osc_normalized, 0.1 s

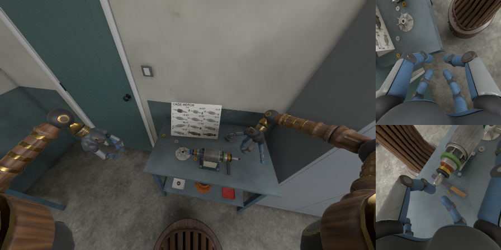R 572 -361 167, -38 52 -77, 79 -25 -56, 24, tips 0 -22 163, 146 0 157, 0 21 162, -146 0 157. L 494 399 286, 0 -42 -91, -96 -25 12, 43, tips 0 31 179, 31 0 179, 0 -31 179, -32 0 179. Base. Head 0 46. Camera 117 0 896, 69 0 -72, 0 -100 0

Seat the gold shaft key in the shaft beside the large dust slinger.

[-0.036, -0.025, -0.020, -0.065, -0.022, -0.080, 0.48, 0.000, -0.023, 0.025, 0.000, 0.000, 0.000, 0.000, 0.036, 0.036, 0.000, 0.000, 0.000, 0.000, 0.000, 0.000, 0.000, 0.000, 0.000, 0.55, 0.000, 0.000, 0.000, 0.000, 0.000, 0.000, 0.000, 0.000, 0.000, 0.000, 0.000, 0.000, 0.000, 0.000, 0.000, 0.000, 0.000]
